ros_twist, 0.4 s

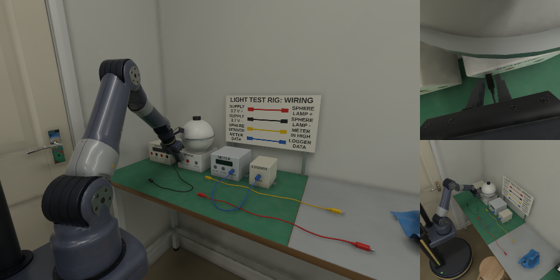R 623 183 62, 49 1 -87, 0 -100 -1, 25. Base. Camera -133 -486 412, 82 51 -24, 53 -85 -2

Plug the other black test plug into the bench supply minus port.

twist: {linear: {x: -0.048, y: 0.000, z: 0.056}, angular: {x: 0.00, y: 0.00, z: 0.09}}
gripper: {position: 0.025}
cmd_vel: {linear: {x: -0.001, y: 0.000}, angular: {z: 0.001}}
